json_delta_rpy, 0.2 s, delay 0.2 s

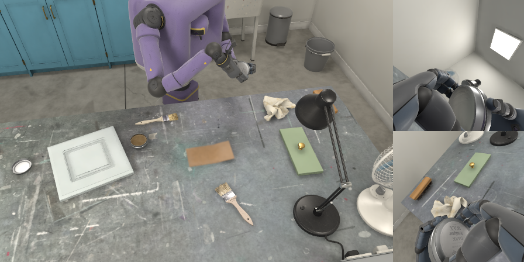R 471 -123 1126, -8 84 -54, 76 -30 -57, 74, tips 17 -4 106, 26 85 106, 7 85 106. L 471 -104 1110, 27 -91 30, -92 -34 -21, 79, tips 17 11 103, 26 -84 107, 7 -84 107. Camera 1020 -1233 2010, -40 56 -73, 81 58 -1

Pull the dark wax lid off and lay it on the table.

{"right": {"grip": 0.71}, "left": {"position": {"x": -1.7, "y": -0.1, "z": -0.5}, "rotation": {"roll": -4.1, "pitch": -2.0, "yaw": -1.8}, "grip": 1.00, "thumb": {"thumb_x": 0.0, "thumb_y": -0.5, "thumb_z": 1.0}}}
